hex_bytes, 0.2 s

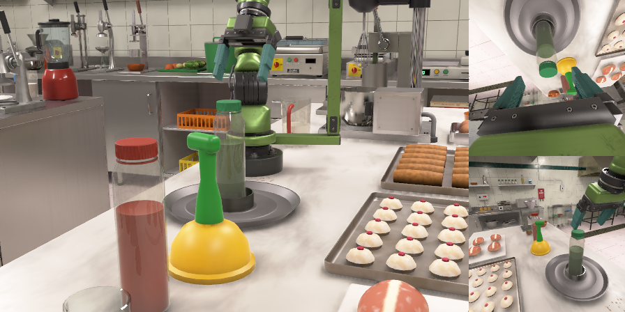R 11 103 1184, -23 87 -44, 88 0 -47, 94. Camera 381, 0 23 97, 100 2 0

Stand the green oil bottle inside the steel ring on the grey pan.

done
